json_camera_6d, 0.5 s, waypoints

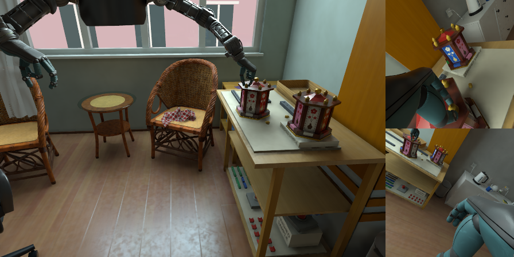R -492 -146 768, 0 88 47, 100 4 -8, 63, tips 15 8 124, 23 86 125, 6 86 126, -10 40 66. L 297 -246 1304, 0 88 47, -90 -20 38, 4, tips 15 -33 124, 16 -60 125, 7 -44 65, -10 -41 57. Base. Camera 1375, 0 -88 -47
{"right": {"position": [-0.492, -0.146, 0.768], "rotation": [0.088, -0.465, 0.881, 0.996, 0.042, -0.078], "gripper": 0.063, "thumb": [0.015, 0.008, 0.124], "index": [0.023, 0.086, 0.125], "middle": [0.006, 0.086, 0.126], "ring": [-0.010, 0.040, 0.066]}, "left": {"position": [0.297, -0.246, 1.304], "rotation": [-0.428, 0.422, -0.799, -0.904, -0.204, 0.377], "gripper": 0.004, "thumb": [0.015, -0.033, 0.124], "index": [0.016, -0.060, 0.125], "middle": [0.007, -0.044, 0.065], "ring": [-0.010, -0.041, 0.057]}, "base": [0.000, 0.000, 0.000]}

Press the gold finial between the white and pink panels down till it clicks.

{"right": {"position": [-0.491, -0.145, 0.768], "rotation": [0.088, -0.465, 0.881, 0.996, 0.042, -0.078], "gripper": 0.063, "thumb": [0.015, 0.008, 0.124], "index": [0.023, 0.086, 0.125], "middle": [0.006, 0.086, 0.126], "ring": [-0.010, 0.040, 0.066]}, "left": {"position": [0.297, -0.243, 1.305], "rotation": [-0.426, 0.421, -0.800, -0.905, -0.207, 0.373], "gripper": 0.016, "thumb": [0.015, -0.026, 0.124], "index": [0.014, -0.068, 0.126], "middle": [0.007, -0.044, 0.070], "ring": [-0.010, -0.040, 0.063]}, "base": [0.000, 0.000, 0.000]}
